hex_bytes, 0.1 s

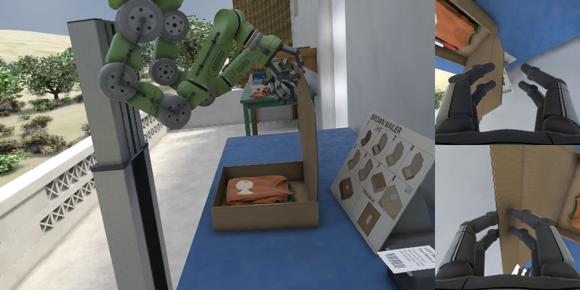R 230 116 1123, 75 66 -9, -65 75 8, 3, tips 19 -9 143, 18 9 143, -18 9 143, -18 -9 143. L 258 236 1431, 35 82 -45, 78 0 62, 44, tips 18 30 147, 18 -30 146, -18 -30 146, -18 30 146. Base. Camera 544, -3 26 96, 99 12 0

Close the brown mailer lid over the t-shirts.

8038057FA800800800FFF800800800800800800800800800800800800800800800800800800A7D800800800800800800800800800800800800800800800
